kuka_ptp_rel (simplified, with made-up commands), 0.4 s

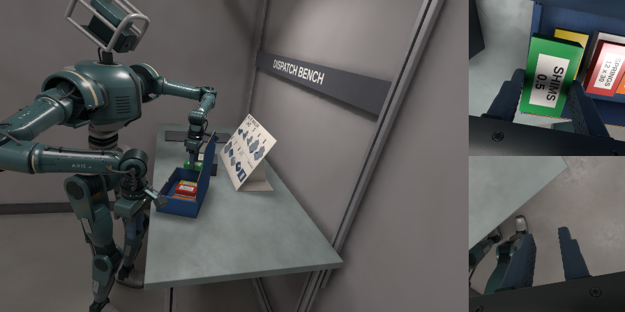R joints 52 78 -58 105 82 -88 25, 396 -420 132, -2 -1 -100, 1 -100 1, 26. L joints 84 26 -95 109 82 -85 87, 388 55 126, -1 1 -100, 6 -100 -1, 47. Torso joints 503. Base. Camera 719 -916 648, -14 90 -41, 97 22 14

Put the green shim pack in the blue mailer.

R: PTP_REL {A1 -0.19, A2 -0.03, A3 -0.11, A4 -0.07, A5 -0.12, A6 0.29, A7 -0.02}
L: PTP_REL {A1 -5.86, A2 -5.97, A3 -4.23, A4 -7.35, A5 -6.36, A6 5.04, A7 2.76}
L: GRIP(39.7)
SET_torso({t1 1.9})
